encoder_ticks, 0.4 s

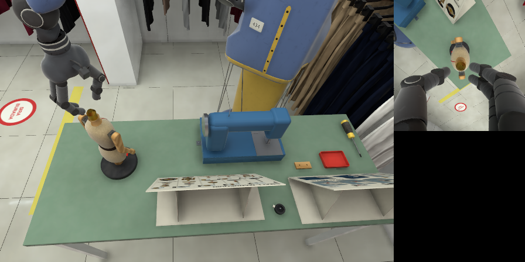R joints 132 24 -133 76 -78 41 138, 894 -270 407, 1 0 -100, 100 -10 1, 41, tips 0 -32 176, 15 31 178, -15 32 178. Torso joints 627. Base. Camera 1094 238 904, -49 -30 -82, -55 83 3
3551,2318,534,2916,1166,2518,3619,41,0,-32,176,15,31,178,-15,32,178,627,0,0,2048

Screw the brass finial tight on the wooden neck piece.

3588,2285,485,2892,1174,2577,3599,40,0,-31,176,15,31,178,-15,31,178,628,0,0,2048
